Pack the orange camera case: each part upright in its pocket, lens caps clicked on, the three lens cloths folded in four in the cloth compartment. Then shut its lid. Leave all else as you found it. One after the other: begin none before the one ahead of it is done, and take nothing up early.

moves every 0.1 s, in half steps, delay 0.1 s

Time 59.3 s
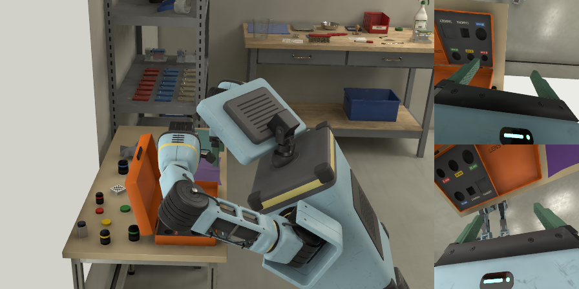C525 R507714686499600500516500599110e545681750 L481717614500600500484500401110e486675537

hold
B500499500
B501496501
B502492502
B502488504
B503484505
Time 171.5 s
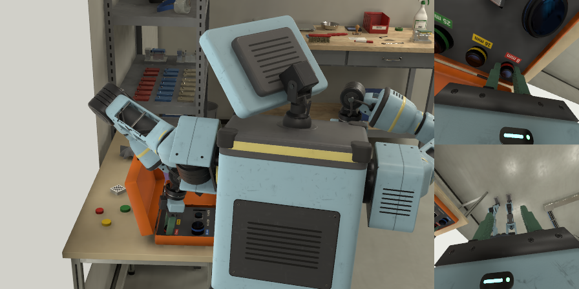C525 R605693643500600501598500481058e672663614 L468759636484599496526500403027e428646627

hold
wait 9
L500494500
L500486500
L500472500
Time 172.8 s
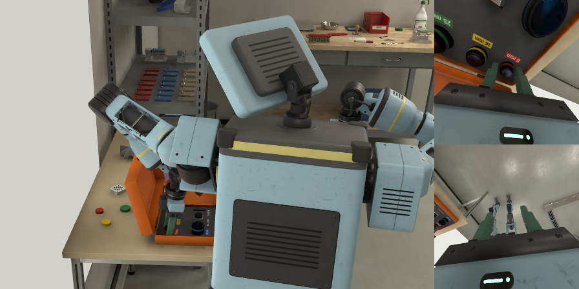C525 R605693643500600501598500481058e672663614 L468759636484599496526500403036e428645627

L499460501500500500508
L501444514499500501500e503452481
L504430528499500501510e511440483
L506422544499500501500
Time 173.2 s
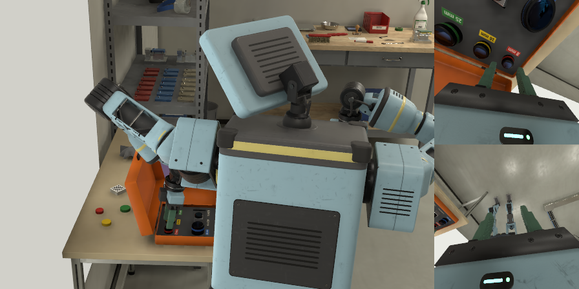C525 R605693643500600501598500481058e672663614 L468750637484599496526500403044e427639623

L508422551499500501507
L507416555500498500500
L505418548
L503414544500496500500
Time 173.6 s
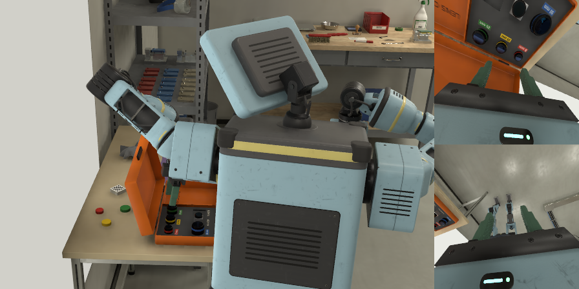C525 R605693643500600501598500481058e672663614 L469733648484599496526500404061e430627619

L503412541500494500500
L502412540500494497500
L502412540500494497500
L499414540500494497500
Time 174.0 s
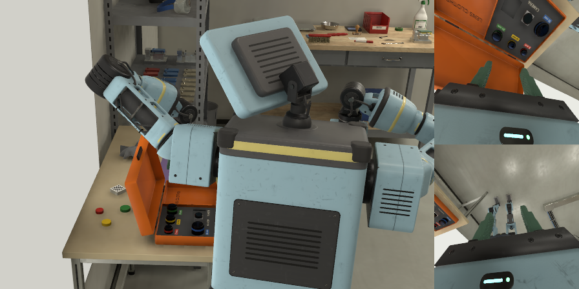C525 R605693643500600501598500481058e672663614 L470714657485599496530500405061e430620613

L491418543500492497500
L474430549501488496500
L454448556503486494500
L436472558504484493500
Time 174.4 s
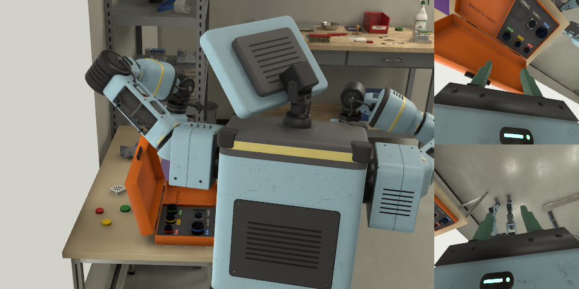C525 R605693643500600501598500481058e672663614 L467697666488599495536500407061e431617609

L426490557505482491500
L423498557505482491500
L423500557505482491500
L426506557505482494500
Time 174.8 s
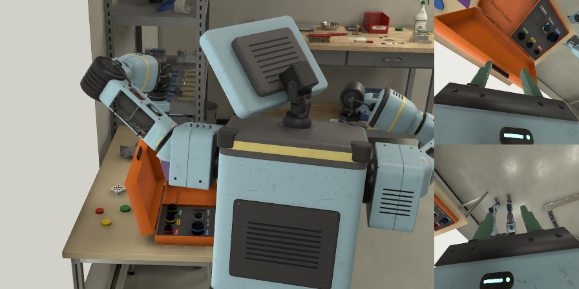C525 R605693643500600501598500481058e672664614 L454693677494600497546500411061e428622609

L427514558505482494500
L429524560507482493500
L432534560508484491500
L436542558508484491500
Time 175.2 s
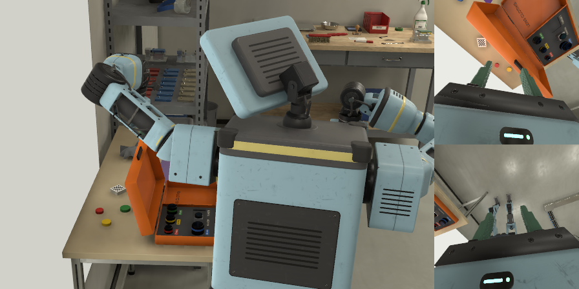C525 R605693643500600501598500481058e672663614 L437695689500600500558500418061e427628615

L439548558508484491500
L446554556508484491500
L453558552508486494500
L459562544508488494500
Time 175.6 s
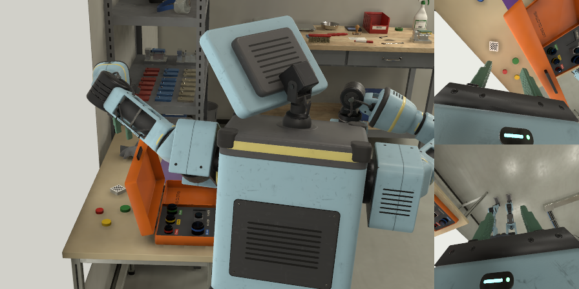C525 R605693643500600501598500481058e672663614 L423704701507600505567499426061e429636624

L469564534507490495500
L480568522506492497500
L489568515504496498500
L495562512503498497500
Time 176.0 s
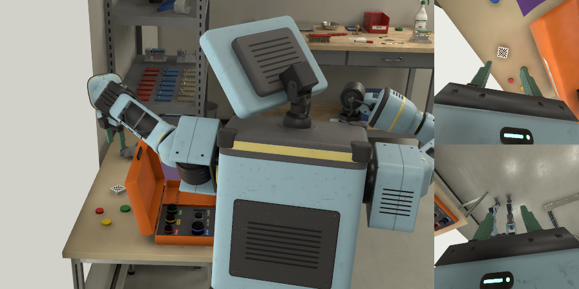C525 R605693643500600501598500481058e672663614 L414719709510599511574500433061e431646632

L496552510503498497500
L496538507
L496524504
hold
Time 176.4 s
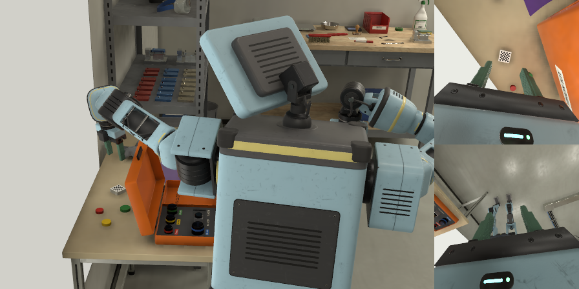C525 R605693643500600501598500481058e672663614 L413730711511599512575500434061e433653635

hold
hold
L500500500500498500500
hold
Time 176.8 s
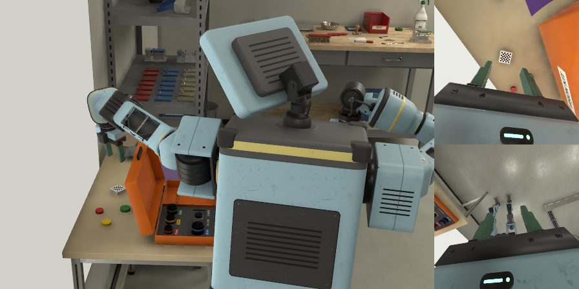C525 R605693643500600501598500481058e672663614 L412732711511599513575500434061e433654636

hold
R500502500 L500504500
R501516501497500500500e499524507 L500520497497500500500
R500538503496500502500e498560523 L500542497496500502500e498516511
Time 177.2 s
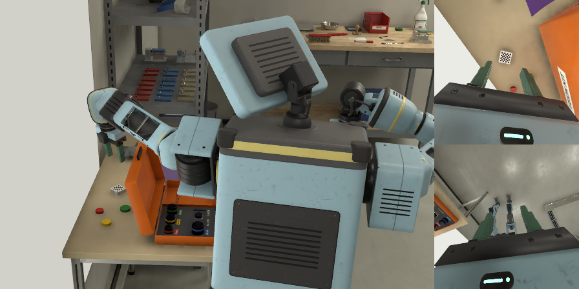C525 R605693643500600501598500481058e672664614 L412732711511599513576500435061e433654636

R499556501496500502500e499586534 L499558499e491522513
R499556501e499590537 L497558500e486528509
R499540499e497572533 L497540503e486526501
R500536497e500556527 L499534499e486526498
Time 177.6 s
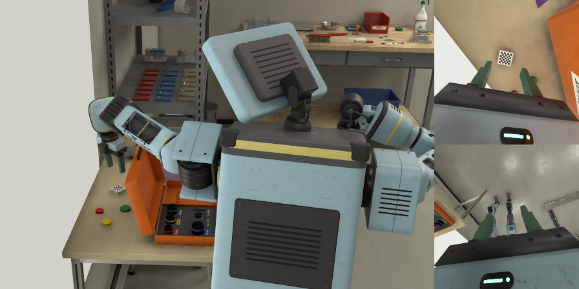C525 R605704644499600498598500481058e672680620 L412744711511599510576499435061e432659638

R500532497504500498500e502542524 L500528500503500500500e487526493
R500520500e501530523 L502516504e487524491
R500504500e499514516 L500500503503500500500e490512491
R500496500501500499500 L500492503e497500497
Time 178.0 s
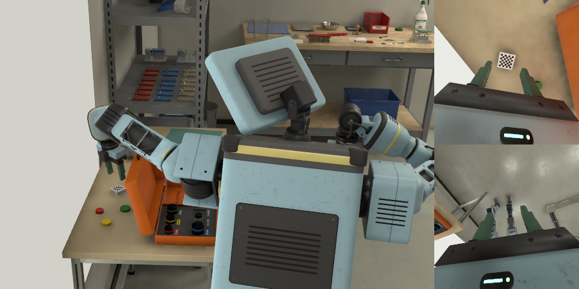C525 R605711643500600500598500481058e672690625 L412750711511599512576500435061e429665637

L500496500501500499500
hold
R500502500
hold
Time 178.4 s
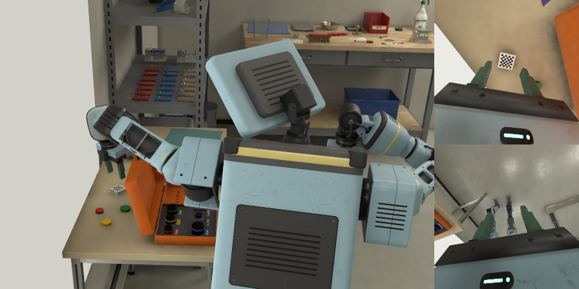C525 R605710643501600501598500481058e672690626 L412749711511598513576500435061e428665636

L500508500
L500514500500500500497
L501528499
L503540500
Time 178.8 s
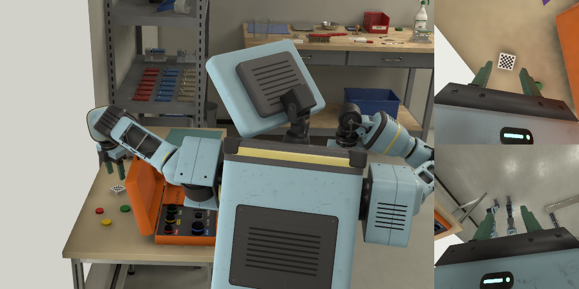C525 R605710643501600501598500481058e672690626 L413750711511598513576500435058e429666637

L501548499
L501548501
L500542500
L500534500500502500497
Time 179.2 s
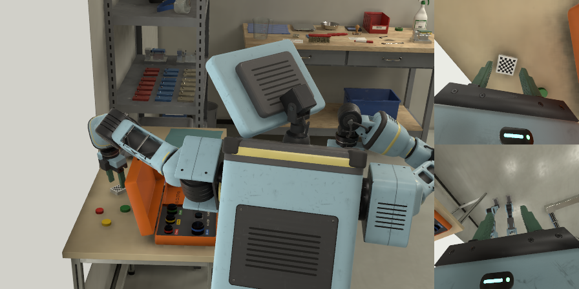C525 R605710643501600501598500481058e672690626 L413760711511598513576500435058e429670639

L500524500500500500497
L500516500500500500500
L501508501
hold
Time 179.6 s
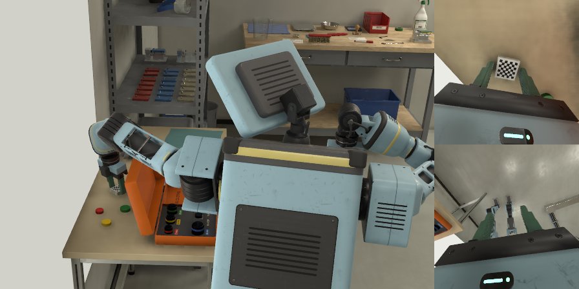C525 R605710643501600501598500481058e672690626 L413765711511599513576500434055e430673641

hold
hold
L500500500500500500497
L500498500500500500495
L500498500500500500495
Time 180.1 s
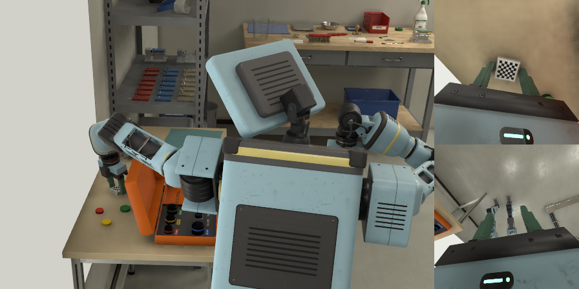C525 R605710643501600501598500481058e672690626 L413765711511598513575500434052e430674641

hold
L500500500500500500495
hold
L500500500500500500495
